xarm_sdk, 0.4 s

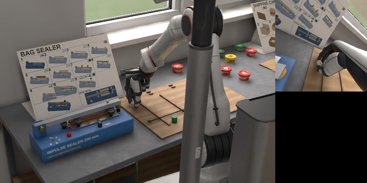R 647 -22 35, 0 0 -100, 100 -10 0, 21, tips 22 46 176, 34 89 178, 9 88 178, -14 57 89, -30 56 80. Base. Camera -729 631 887, 80 -39 -47, -43 -90 1
arm.set_servo_cartesian([647.4, -22.2, 35.4, -179.8, -0.1, 84.5])
arm.set_gripper_position(134)
arm.move_thumb(21.6, 45.9, 176.1)
arm.move_index(33.5, 89.4, 177.5)
arm.move_middle(9.1, 87.8, 177.8)
arm.move_ring(-13.8, 57.3, 89.2)
arm.move_little(-29.9, 56.3, 80.5)
base.move(0.0, 0.0, 0.0)

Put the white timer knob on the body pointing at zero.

arm.set_servo_cartesian([647.8, -22.7, 67.5, -179.8, -0.1, 84.5])
arm.set_gripper_position(41)
arm.move_thumb(22.6, 57.5, 173.3)
arm.move_index(32.5, 83.4, 175.9)
arm.move_middle(9.0, 80.8, 175.8)
arm.move_ring(-13.7, 58.3, 82.6)
arm.move_little(-29.7, 57.8, 76.0)
base.move(0.1, 0.1, 0.0)
